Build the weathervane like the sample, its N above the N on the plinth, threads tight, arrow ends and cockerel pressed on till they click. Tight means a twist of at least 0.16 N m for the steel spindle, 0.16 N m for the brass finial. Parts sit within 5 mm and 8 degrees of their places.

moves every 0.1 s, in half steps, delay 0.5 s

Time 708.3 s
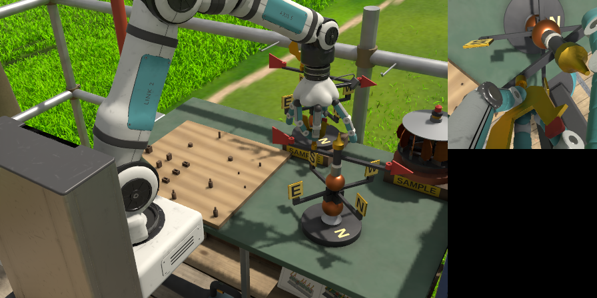C533 R548656506500600494437495423000t500493645i589471645m505505648r495507645l411471645e473551454

R496518493
R496508493
R497498495
R497492495
R499488494
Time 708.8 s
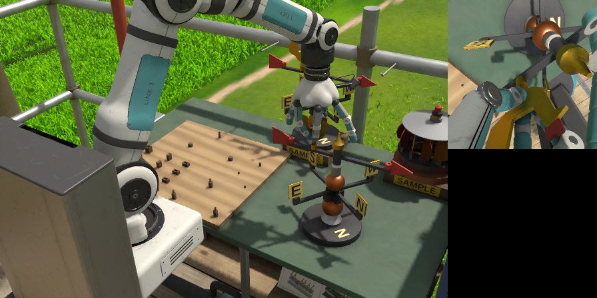C533 R548656507500600493437495423000t500494645i589471645m505506648r495507645l411471645e473551455

R497490496
R498494498
hold
hold
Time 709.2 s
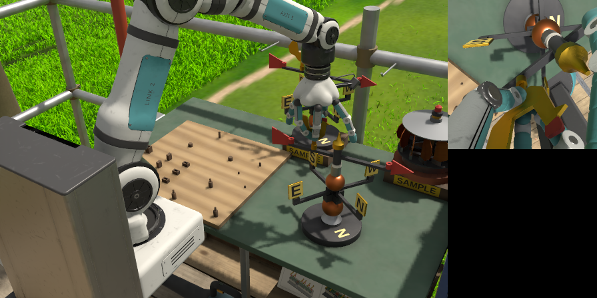C533 R548655506499600493437494423000t500494645i589471645m505506648r495507646l411471645e472551454

R498500502500504500500
R501504504500508500500
hold
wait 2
Rt500520485m486482485r511484487
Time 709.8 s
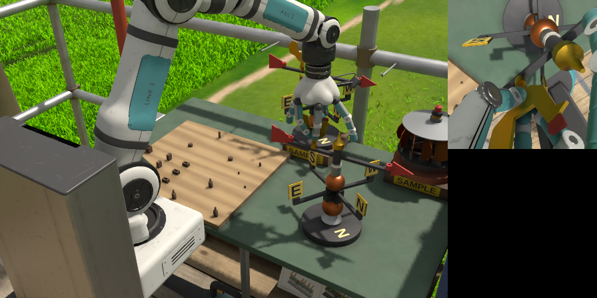C533 R548655506499600493437494422000t500494645i589471645m505506648r496507646l411471645e472551454

Rt500501500m500499500r500499500
Rt500499500m500501499r500501500
Rm500501499
Rt500500499m500500498r500500499
Rt500500499i502500499m500500499l498499499
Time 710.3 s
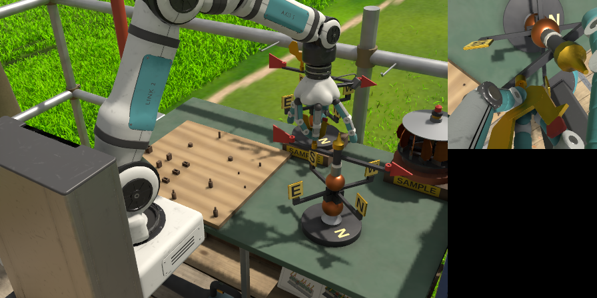C533 R548655507499600493434494425000t500494645i589471645m505506648r495507646l411471645e473551454

Rt500496499i504499498m502504499r498503499l496499498
Rt500491500i512496493m504507499r496505500l486496493
Rt500490501i513496492m503506499l486496492
Rt500495501i513496492l484495490
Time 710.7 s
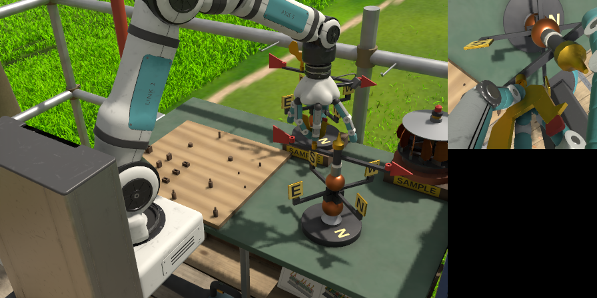C533 R548655507499600493434494425005t500491646i589471645m508508649r494510647l411471645e473551454

Ri510497493l489496492
Ri508497494l492497493
Ri507498494r499500500
hold
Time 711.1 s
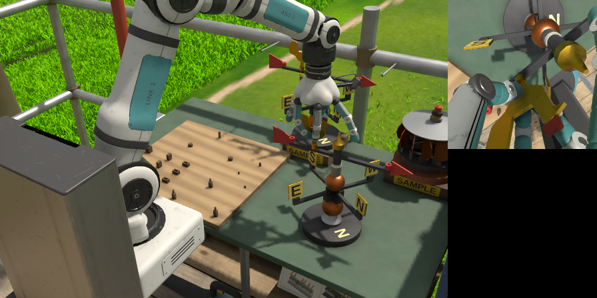C533 R548655507499600493434494425017t500483646i599468640m510513647r491513646l400468639e473551454

Rl498499498
hold
hold
R500482498t500496500m502504499r498503500
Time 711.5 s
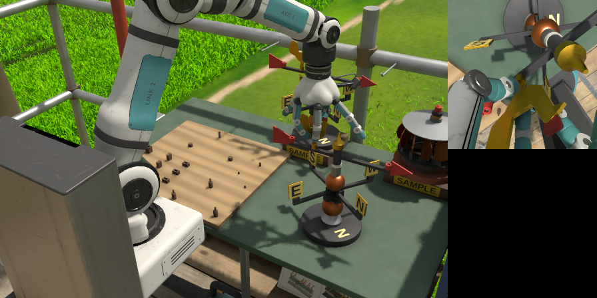C533 R548655507499600493434494425020t500482646i610464632m511514647r490515646l389464631e473551454

R500462498t500493500m504506499r496506500
R497438496t500490500m506509500r494509500
R497422496t500489500m507510500r493510500
R494422499t500489500m507510500r493510500
R487432505502496500500t500491500m506508500r494508500
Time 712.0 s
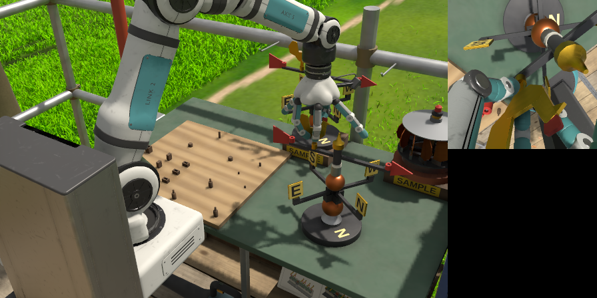C533 R548655507499600493434494425021t500482646i612464629m511514647r489515646l387463629e473551454

R459442521502484500500
R430448539502474502500
R407458552502466502500
R396468558504460501500
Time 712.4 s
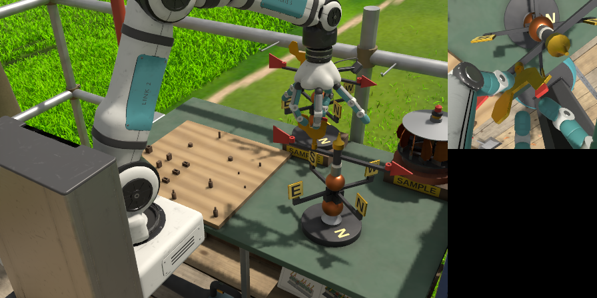C533 R548641507499600493434494425044t500470646i612464629m517524646r483524646l387463629e468549451

R392476559505458503500
R392482559505458503500
R396488558504460501500
R401492555504464501500
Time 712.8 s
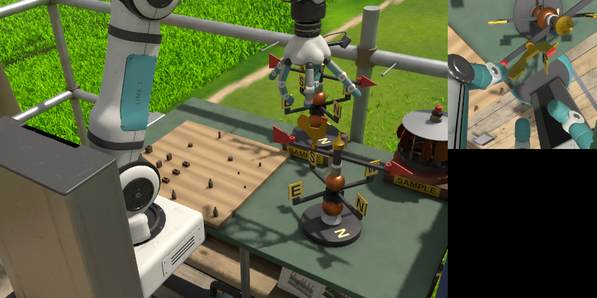C533 R540630511500600495443495418058t500463646i612464629m522530646r478530646l387463629e462547449

R417498546504468501500
R435506534502474502500
R457510521502484502500
R476510511502492502500
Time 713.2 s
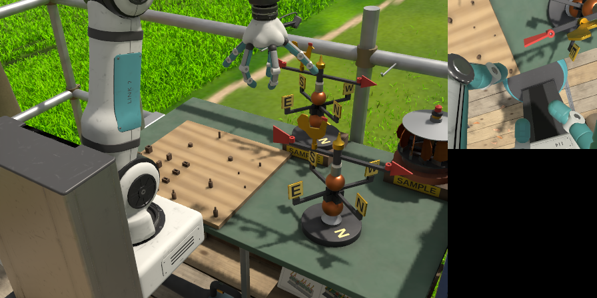C533 R513624526501600497474498403059t500462646i612464629m522530646r478530646l387463629e452545445

R489506504502496502500
hold
hold
hold
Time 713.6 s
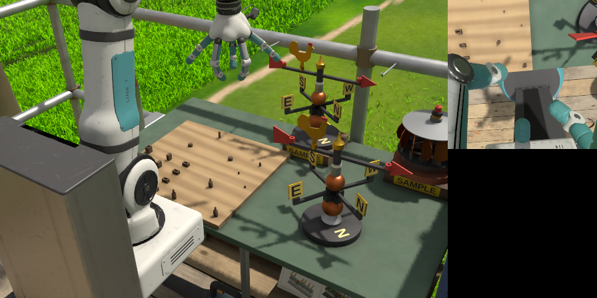C533 R498624535501600499495499400059t500462646i612464629m522530646r478530646l387463629e450545445

hold
R501500496
R503500495
hold
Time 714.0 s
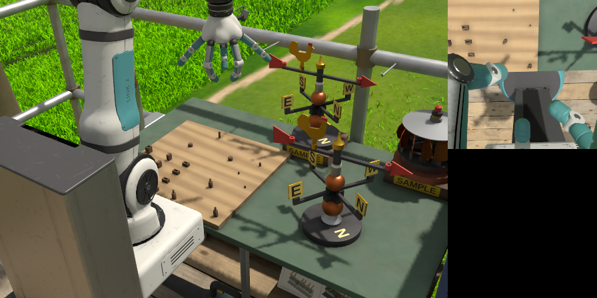C533 R494625537501600500499500400059t500462646i612464629m522530646r478530646l387463629e450545445

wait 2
Rt500497501i499500501m502502501r498502501l501501501
Rt500485505i493502506m509512504r491512504l508503507
Rt500470504i483505512m520527504r480527504l517506512
Rt500458500i477507515m526536500r474536500l523507515
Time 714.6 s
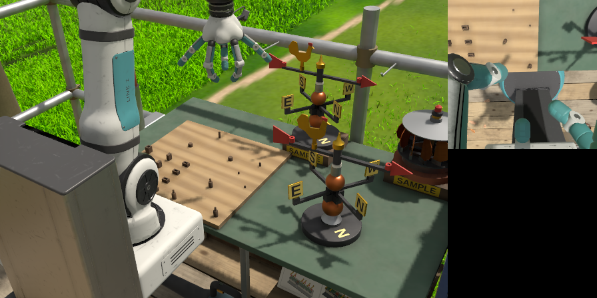C533 R495625537501600500499500400059t500462646i612464629m522530646r478530646l387463629e450545445

Rt500463496i480506511m522531496r478531496l520506511
hold
Rt500490497i494502503l506502503
Rt500497499
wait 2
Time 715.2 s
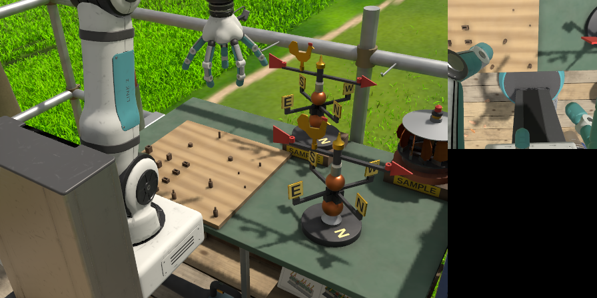C533 R495625537501600500499500400134t500425650i594469642m544561651r456560650l405469642e450545445

R514494491t500507500i496501500m498497500r502497500l504501500
R532490485t500511500i493502500m496494500r504494500l507502500
R559490478t500512500i491503500m494492500r506492500l509503500
R582494473t500509500i491503500m494492500r506491500l510503500
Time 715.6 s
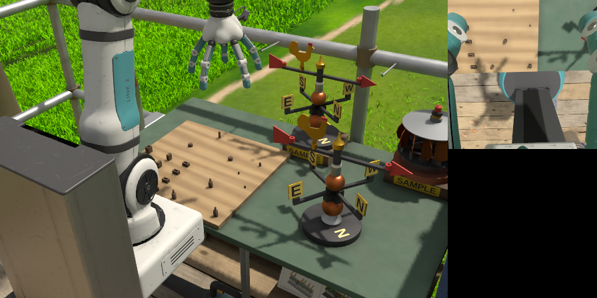C533 R495625537501600500499500400158t500410647i586472646m553573647r448572647l414472646e450545445

R603502466t500506500i490503500m494492500r506491500l510503500
R613506462500498500500t500505500i490504500m494492500r506491500l510504500
R616510460500488500500t500504500i490504500m494491500r506491500l510504500
R616514460500480498500t500505500i490504500m493491500r507491500l511504500
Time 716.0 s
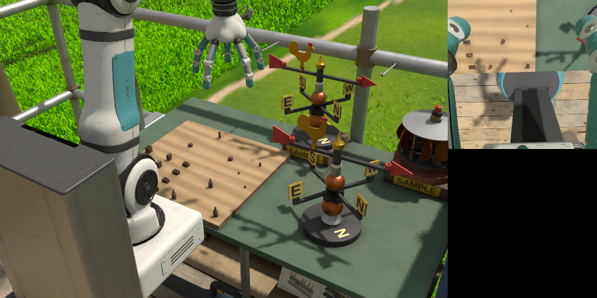C533 R498624536500600500499500400154t500416647i581473647m551569647r450569647l418473647e450545445

R615520462500472498500t500506500i490503500m493491500r507491500l511503500
R613524462500464498500t500508500i489503500m493491500r507491500l511503500
R613530462500456498500t500508500i490503500m494492500r503496500l504501500
R613534462500452498500t500508500i496501500m497496500r503496500l505502500
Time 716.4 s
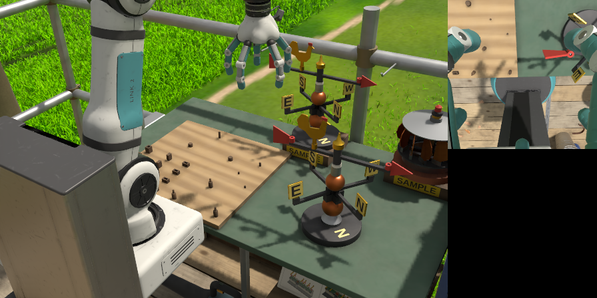C533 R519624530500600500499500400130t500426647i569477647m543559647r457558647l431477647e456546449

R609538463500450498500t500509500i496501500m498497500r502497500l504502500
R607544464500446498500t500499500i499500500r501499500l501500500
R603552466500444498500t500510499i481506497m489484497r511484497l518506497
R599560467500444500500t500502500i499501500m500499500r501499500l501500500
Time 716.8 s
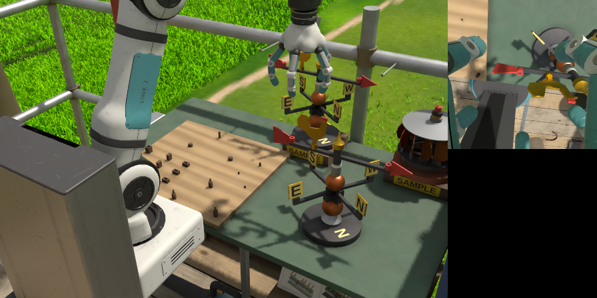C533 R547629521500600500524500403104t500435647i556482647m534547647r466546647l445482647e472551456

R592572469502446500500t500504500m502502500l499500500
R582580473502450498500
R565586478500458498500l497499500
R550588484500466498500
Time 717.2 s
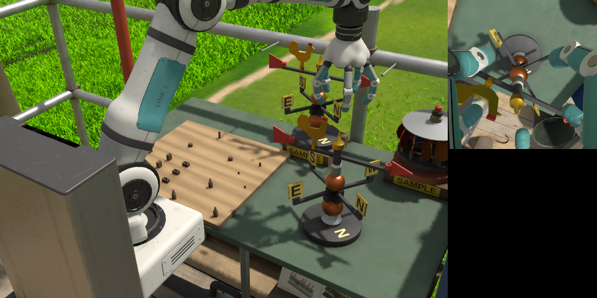C533 R572638514500600500559500420094t500442647i551483647m531543647r468544647l448483647e488560460

R529580490500478498500
R515566493502488498500
R504546497
R500528498
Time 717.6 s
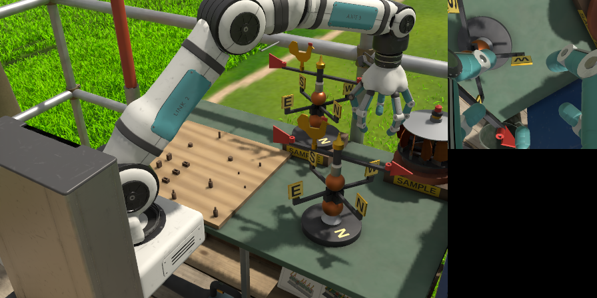C533 R590652509499600500583501445088t500446647i549484647m530541647r470542647l451484646e500570462

R496512499
R496504499
hold
hold
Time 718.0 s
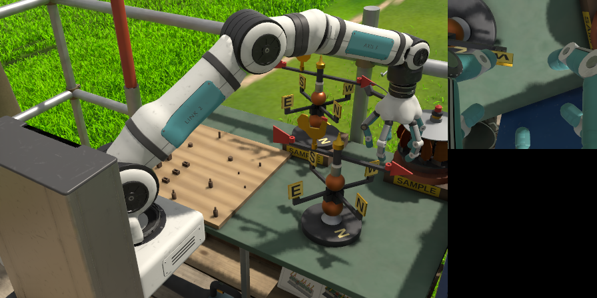C533 R598670507500600500592500461090t500447647i550484647m531542647r469543647l450484646e508579463

hold
hold
R496498501
hold
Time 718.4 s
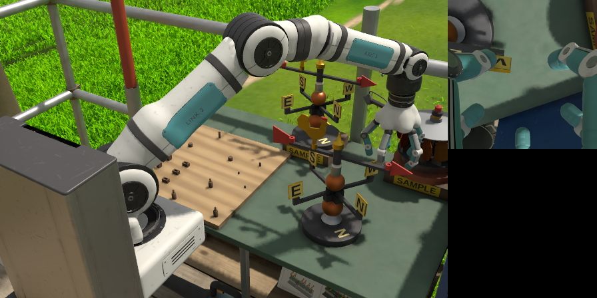C533 R598674506500600500592500461090t500447647i550484647m531542647r469543647l450484646e509580464

R496498499
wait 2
R496516499
R496532499500502500500
R496546499
R498550498
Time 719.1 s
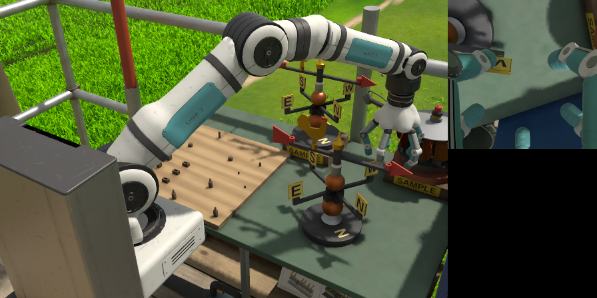C533 R597674507500600500592500461090t500447647i550484647m531542647r469543647l450484646e509580464

R498554498
R498552498
R498540498
R498528498
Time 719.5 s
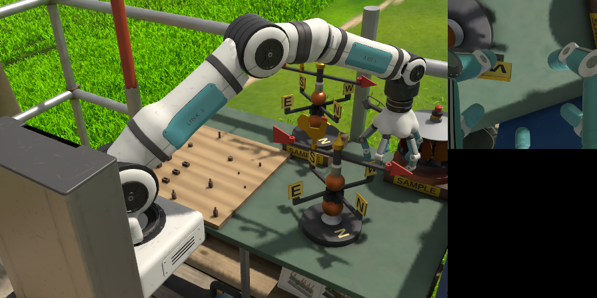C533 R597679507500600500592500460090t500447647i550484647m531542647r469543647l450484646e509581464

R498514498
hold
hold
hold
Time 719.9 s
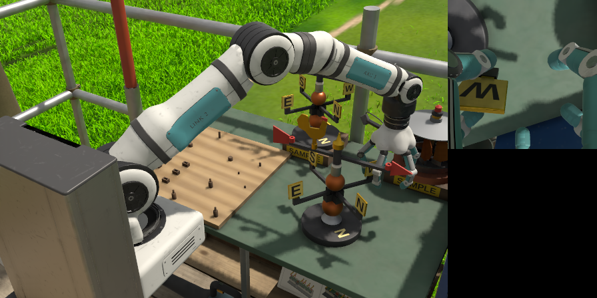C533 R597691507500600500592500460090t500447647i550484647m531542647r469543647l450484646e512586465

R497498496
R497498495
R499498494500502500500
R499498494
R499500496
R499500496
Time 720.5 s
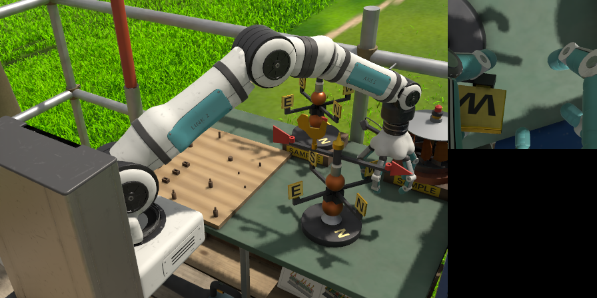C533 R597693507500600500592500460090t500447647i550484647m531542647r469543647l450484646e513587466

R499498494
R499498494500502500500
R499498494
hold
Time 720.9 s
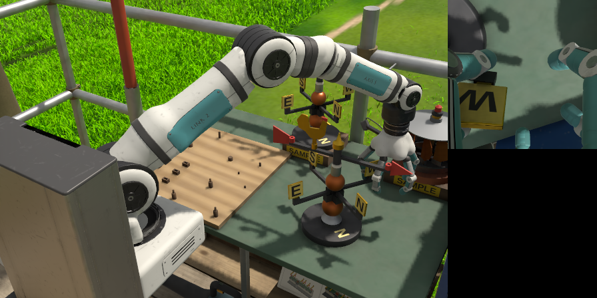C533 R597693506500600500591500460090t500447647i550484647m531542647r469543647l450484646e513587465

R497498495
hold
R499498496500502498500
hold
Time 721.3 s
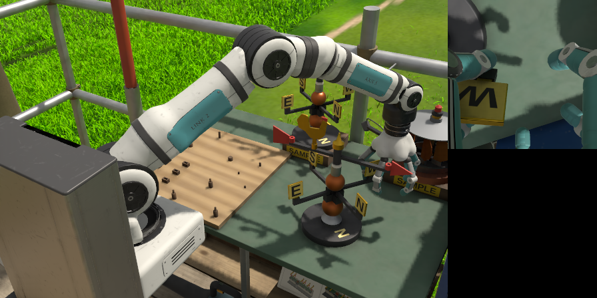C533 R598693505500600500591500459090t500447647i550484647m531542647r469543647l450484646e513587465

R498498498500500500500
hold
hold
R498500498
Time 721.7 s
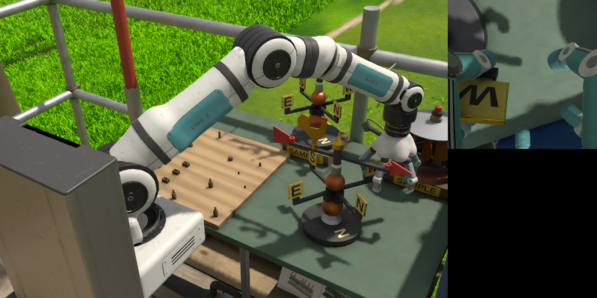C533 R598693504500600500591500459090t500447647i550484647m531542647r469543647l450484646e513587465

R498500498500502500500
hold
R496498503
R495498505
R495498505
hold
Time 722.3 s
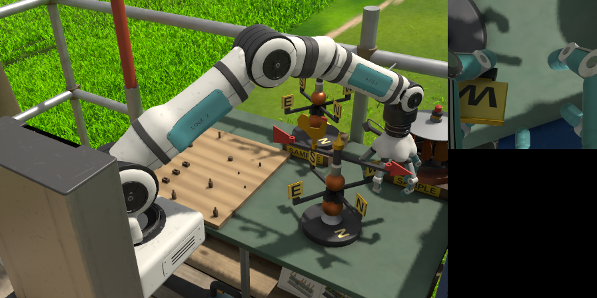C533 R598693504500600500591500458090t500447647i550484647m531542647r469543647l450484646e513587465

hold
hold
hold
R493500506500494500500
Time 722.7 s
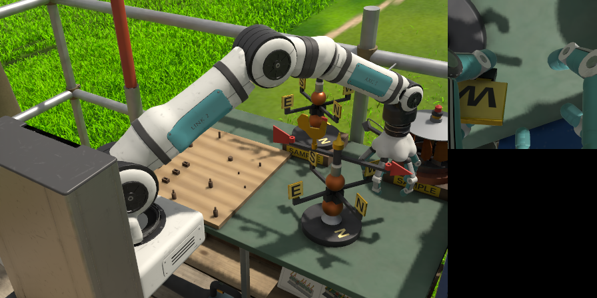C533 R598693505500600500590500457090t500447647i550484647m531542647r469543647l450484646e513587465

R490500510500488500500
R488500511500484500500
R486498509500482500500
R485498507500480500500
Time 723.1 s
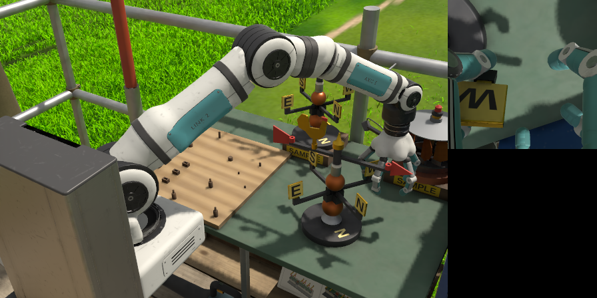C533 R597693505500600500590500457090t500447647i550484647m531542647r469543647l450484646e513587465

R487498505500478500500
R486498503500478500500
R484498503500480500500
R484498503500480500500
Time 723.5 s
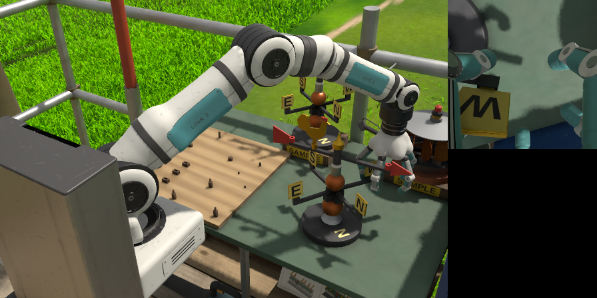C533 R596693507500600500593500464090t500447647i550484647m531542647r469543647l450484646e512586466

R486498503500478500500
R486498503502478500500
R486498503502480500500
R485498499500482500500
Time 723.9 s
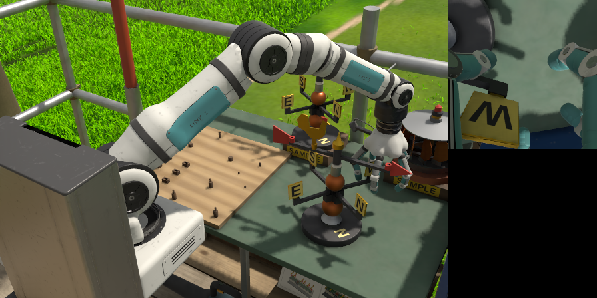C533 R593693509500600500598500482090t500447647i550484647m531542647r469543647l450484646e510584467

R489498496500484500500
R490498492500488500500
R490498490500492500500
hold
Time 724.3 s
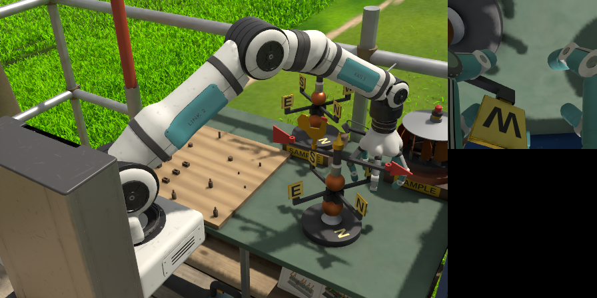C533 R591693509500600500600500496090t500447647i550484647m531542647r469543647l450484646e509583467

R497498496500498500500
hold
hold
R497500496
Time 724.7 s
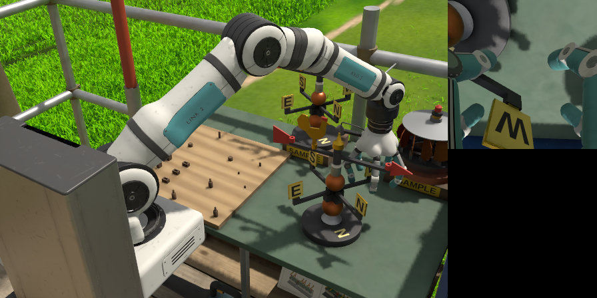C533 R588693509500600500600500508090t500447647i550484647m531542647r469543647l450484646e508581466

R499500494
hold
R499498496
R499498494
